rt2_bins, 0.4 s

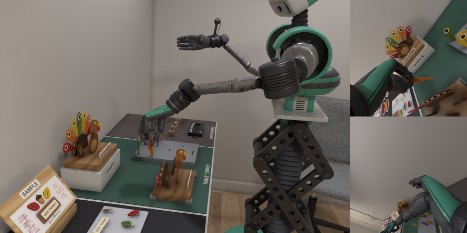R 471 -200 458, 16 99 -1, 99 -16 -5, 96, tips 15 -12 123, 21 106 124, 4 106 125, -13 107 122, -28 104 102. L 490 383 155, 6 34 -94, -100 -4 -8, 0, tips 15 -41 124, 24 -53 125, 6 -54 125, -10 -42 56, -22 -41 51. Base. Camera 202 1407 589, 19 -93 -30, -98 -21 5

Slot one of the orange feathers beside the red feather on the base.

0 128 128 128 128 128 128 0 128 128 128 128 128 128 128 128 128 128 128 128 128 128 128 100 190 134 96 126 129 255 128 128 128 128 128 128 128 128 128 128 128 128 128 128 128 128 128 128
